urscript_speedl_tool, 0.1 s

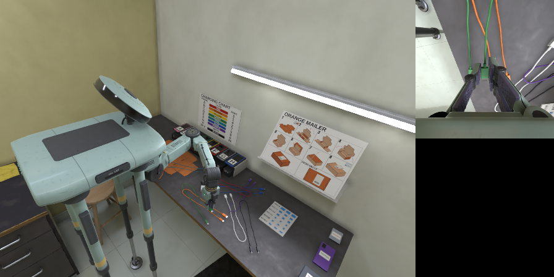R 82 981 802, 1 100 0, 82 -1 57, 15. Base. Camera 1808, 4 55 84, 100 -8 0

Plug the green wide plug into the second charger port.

speedl(in_tool([0.239, 0.051, -0.114, 0.01, 0.03, -0.22]), a=5)
rq_move(255)
set_base([0.000, 0.000, 0.00])
